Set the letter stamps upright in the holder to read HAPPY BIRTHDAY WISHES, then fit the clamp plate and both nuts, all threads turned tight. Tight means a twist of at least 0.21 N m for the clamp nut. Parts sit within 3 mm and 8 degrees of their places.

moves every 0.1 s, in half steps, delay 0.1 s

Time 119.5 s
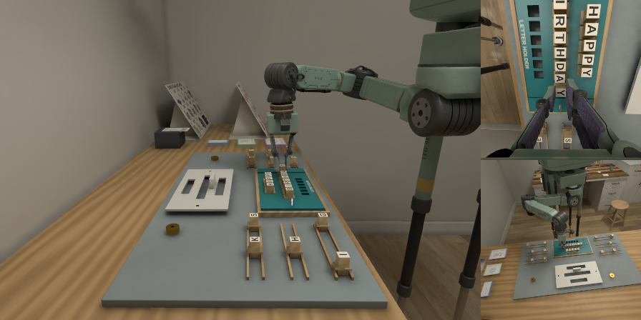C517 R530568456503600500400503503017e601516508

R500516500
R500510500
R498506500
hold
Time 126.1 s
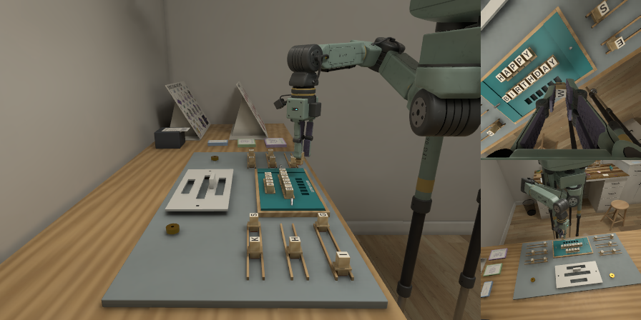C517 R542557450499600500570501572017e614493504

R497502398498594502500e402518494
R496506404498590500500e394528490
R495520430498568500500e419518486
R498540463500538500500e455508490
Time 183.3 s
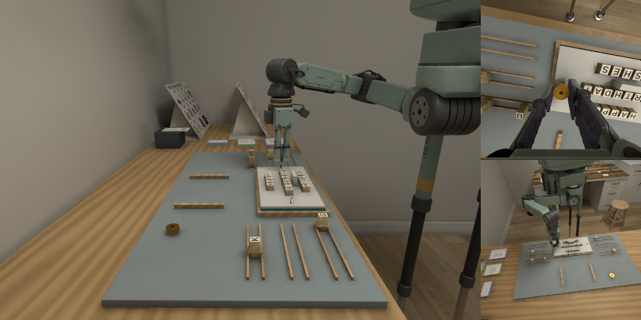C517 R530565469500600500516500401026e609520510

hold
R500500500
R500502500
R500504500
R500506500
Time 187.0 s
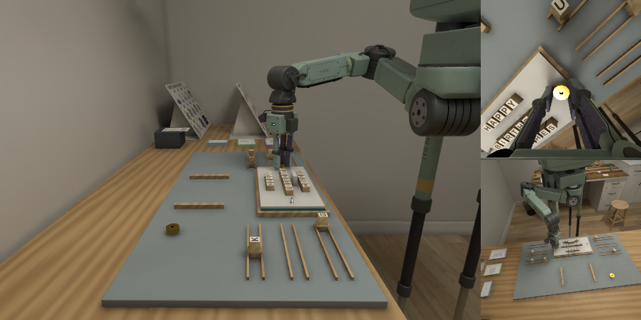C517 R530570468500600500578500562026e612499506

R500502500500616500500e502506502
R500502500500616500500
R500502500500614500500e500494498
R500502500500600500500e501510504
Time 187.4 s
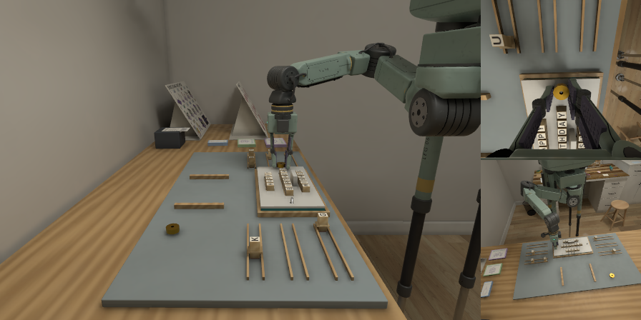C517 R530570468500600500599500484026e612497505

R500502500500580500500
R500502500500550500500
hold
hold
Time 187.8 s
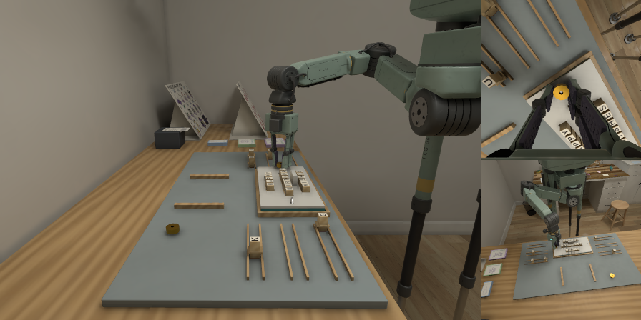C517 R530570468500600500580500440026e612497505

hold
R500500500500500500500
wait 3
R500500500500500500510
R500500500500500500508
hold
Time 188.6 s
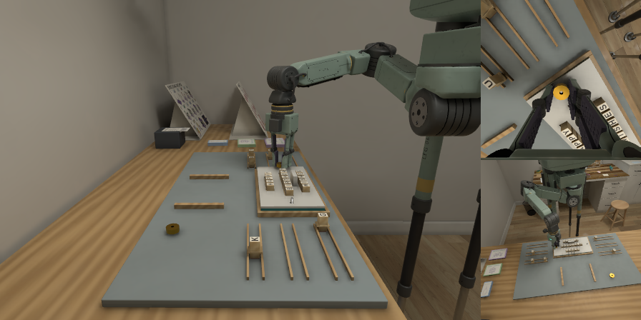C517 R530570468500600500579500439026e612497505

hold
R500500500500486500500
R500502500500454500500
R498502500500424500500
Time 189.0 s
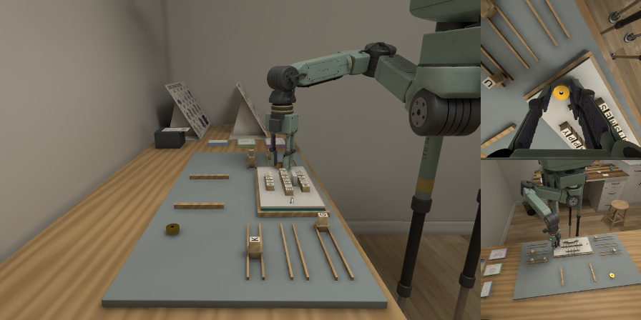C517 R530570468500600500581500442034e612497505

R498500500500402500500
R500500500500392500500
R500500500500386500500
R500500500500384500500e498538510
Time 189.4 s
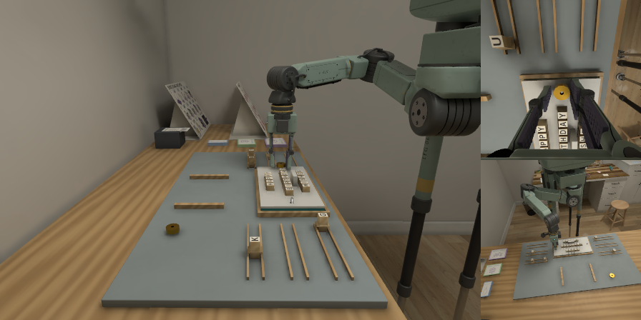C517 R530570468500600500600500503034e612502507

R500500498500386500500
R502502500500386500500
R502500500500384500500
R500500500500384500500
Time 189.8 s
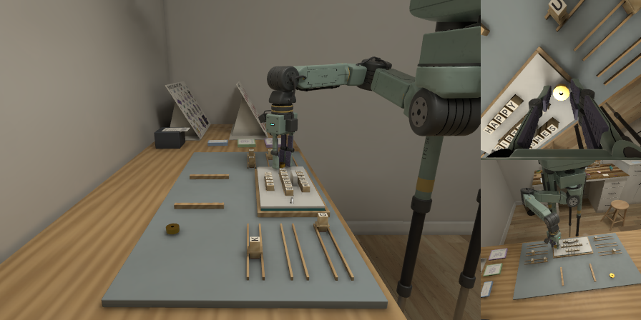C517 R530570468500600500566500575034e611509509

R500500500500382500500
R500500500500382500500
R500500500500382500500
R500500498500386500500
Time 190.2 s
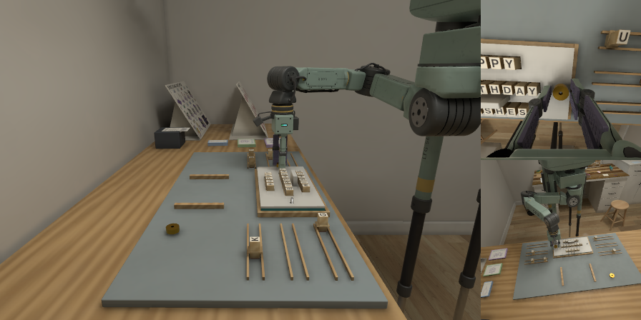C517 R530570468500600500488500599034e611514509

R500500500500386500500
R500500500500382500500e497528504
R500500500500382500500
R500500500502384500500
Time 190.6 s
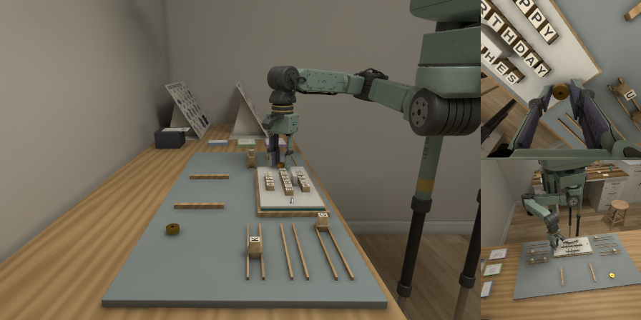C517 R530570468500600500419500558034e610519510

R500500500502384500500
R500500500500386500500e502498500
R500500500500384500500e502484498
R500500502500384500500
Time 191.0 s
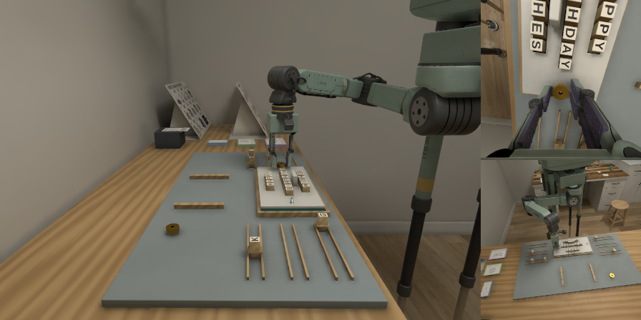C517 R530570468500600500402500479034e610522510

R500500500500382500500
R500500500500390500500
R500500500502400500500
R500500500500424500500
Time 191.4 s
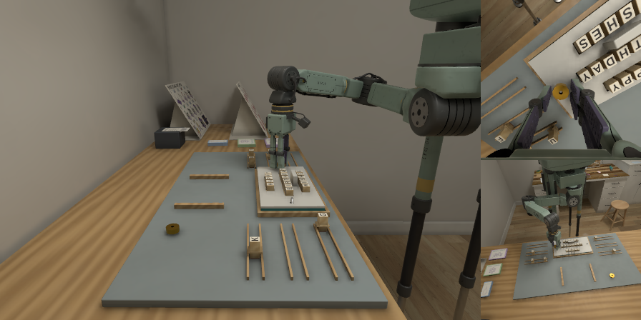C517 R530570468500600500449500414034e610522510

R500500500500460500500
hold
hold
R500500500500500500490
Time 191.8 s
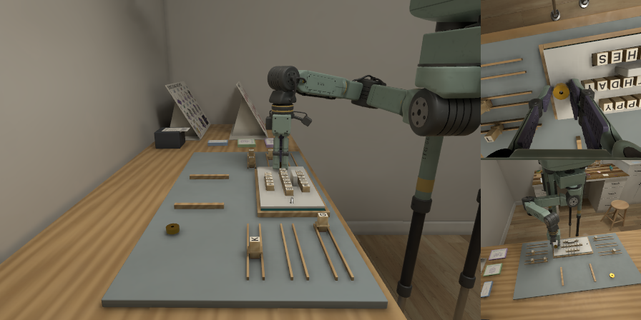C517 R530570468500600500481500402034e609524510

hold
hold
hold
R500500500500514500495
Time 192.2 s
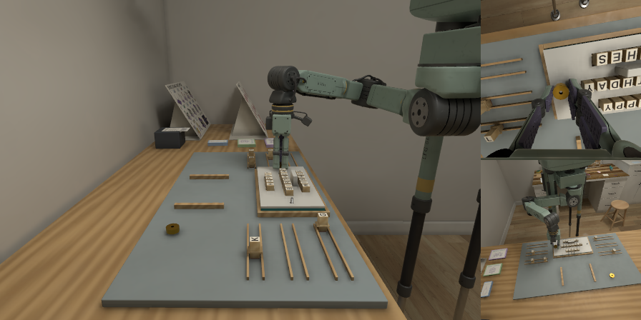C517 R530570468500600500481500402027e609524510

R500500500500548500500
R500500500500582500500
R500500500500602500500
R500500500500612500500
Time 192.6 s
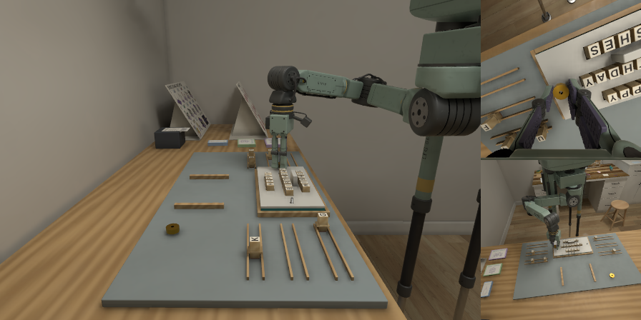C517 R530570468500600500452500412026e610522510

R500500500500616500500
R500500500500616500500
R500500500500614500500
R500500498500618500500
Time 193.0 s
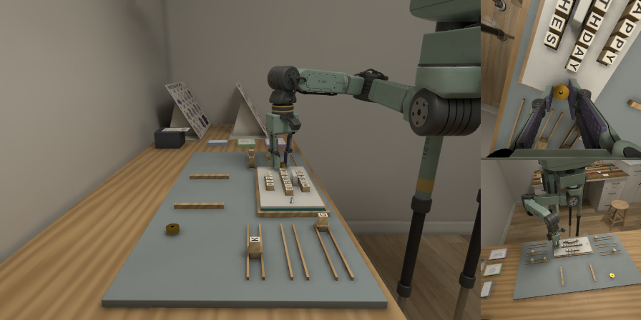C517 R531570468500600500404500474026e610518510

R500500498500618500500
R498500500500616500500
R500500500500614500500
R500500500500614500500
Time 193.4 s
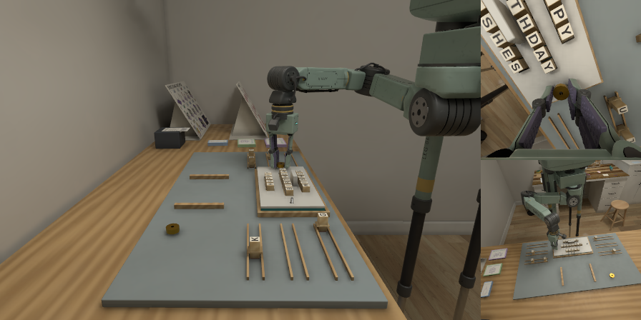C517 R530570468500600500416500554026e611513509

R500500500500616500500
R500500500500618500500
R500500500500614500500e505480497
R500500500500616500500
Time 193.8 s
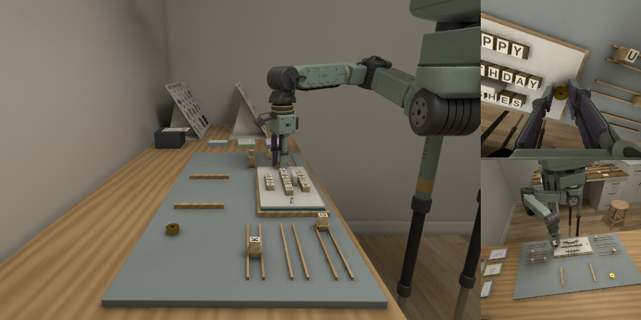C517 R530570468500600500483500599025e611507508

R500500500500616500500
R500500500500618500500
R500500500500616500500
R500500500500614500500
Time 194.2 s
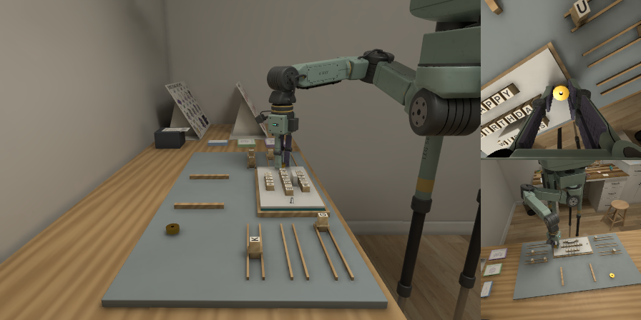C517 R530570468500600500562500579025e612502507

R500500500500616500500e500496498
R498500500500616500500e500506502
R498500500500618500500
R498500500500612500500e498500500
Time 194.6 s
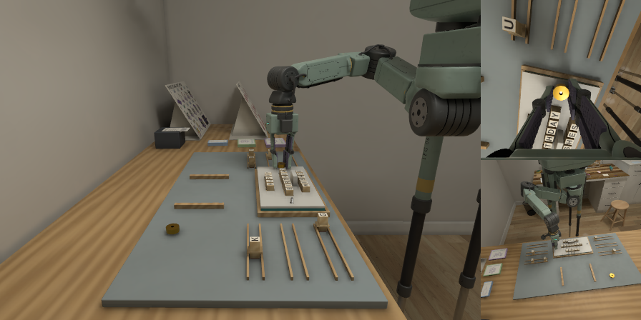C517 R530570468500600500600500508025e612499506

R500500500500602500500e499512504
R500500500500580500500
R498500500500546500500
hold
